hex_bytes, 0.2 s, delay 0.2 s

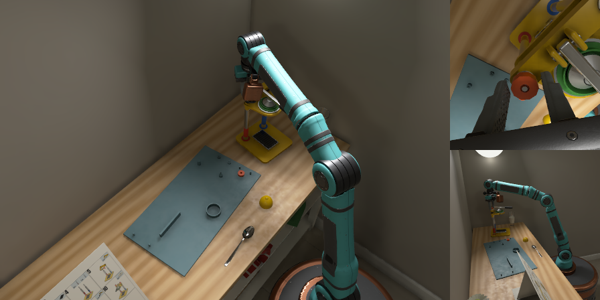R 91 1042 1166, 0 100 0, 99 0 14, 38. Base. Camera 1347, 0 77 64, 100 0 0

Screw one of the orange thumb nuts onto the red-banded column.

8007FF806800800800DE2800800800
